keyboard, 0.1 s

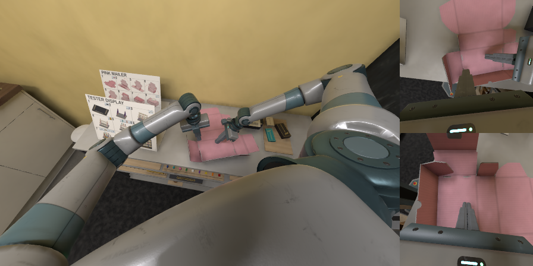R 111 740 407, -43 90 -4, -2 3 100, 0. L -5 627 366, 13 99 1, 97 -13 18, 0. Base. Head -26 57. Camera 1654, 0 84 54, 100 0 0

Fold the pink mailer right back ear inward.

R> d13 r1 w7 k1 e6 l2 z5 L> d22 f7 w6 l2
